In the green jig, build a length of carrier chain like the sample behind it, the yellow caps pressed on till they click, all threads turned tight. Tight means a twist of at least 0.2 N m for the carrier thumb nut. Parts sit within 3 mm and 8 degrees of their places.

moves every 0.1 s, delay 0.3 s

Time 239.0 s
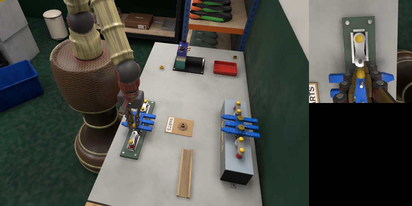C546 R481677395500600500402500522013e443532457

R499508501
R500507501
R500506501
R500503501
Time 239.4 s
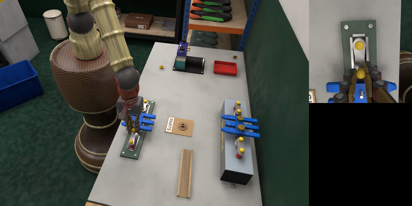C546 R481682393500600500402500522013e444535454

hold
R499498501
hold
R499498501500500500513
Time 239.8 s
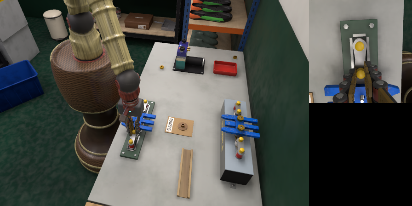C546 R481684393500600500402500522013e445536452

hold
hold
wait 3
R499497501
R499492501
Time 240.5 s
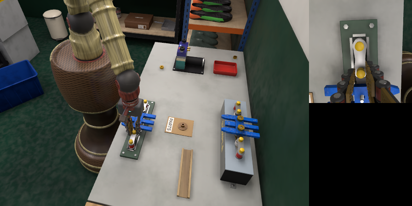C546 R481684393500600500402500522023e445536452

R499487501
R497487502
R495491502
R495495501
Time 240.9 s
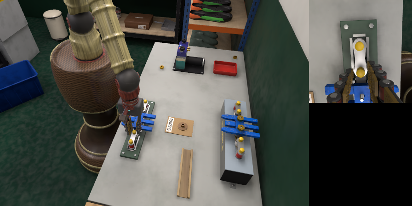C546 R481683392500600500402500522026e445536453

hold
hold
R500498502500500500474
hold
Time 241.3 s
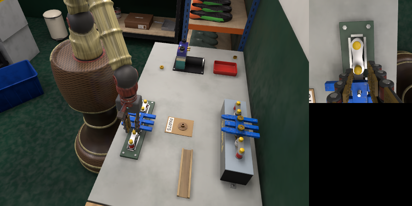C546 R480680393500600500402500522026e443534455

R499498501
hold
hold
hold
